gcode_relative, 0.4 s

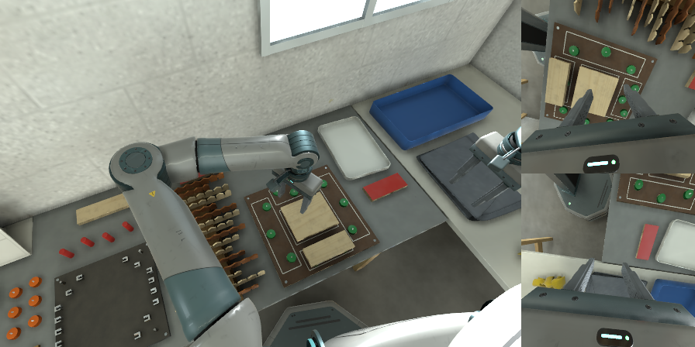R 405 -357 217, 0 0 -100, 96 26 0, 66. L 493 93 123, 0 0 -100, 75 66 1, 74. Base. Camera 134 222 880, 53 -5 -85, -14 -99 -3

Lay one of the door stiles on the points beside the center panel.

T2 G91 G1 X18.3 Y66.5 Z0.1 A-0.2 B0.1 C16.7 S74.0
